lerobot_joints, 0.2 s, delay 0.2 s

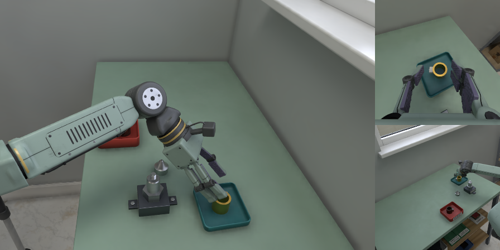R joints 72 98 -81 108 -116 71 59, 839 -190 80, 66 -21 -72, -30 -95 0, 62. Torso joints 587. Camera 694 -641 573, 11 80 -59, 99 -8 8
{"j1.pos": 71.6, "j2.pos": 98.3, "j3.pos": -80.9, "j4.pos": 107.6, "j5.pos": -116.3, "j6.pos": 71.3, "j7.pos": 59.1, "grip.pos": 51, "t1.pos": 586.8}

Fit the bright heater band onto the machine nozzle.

{"j1.pos": 70.7, "j2.pos": 95.1, "j3.pos": -84.8, "j4.pos": 106.6, "j5.pos": -120.9, "j6.pos": 68.8, "j7.pos": 60.1, "grip.pos": 51, "t1.pos": 586.8}
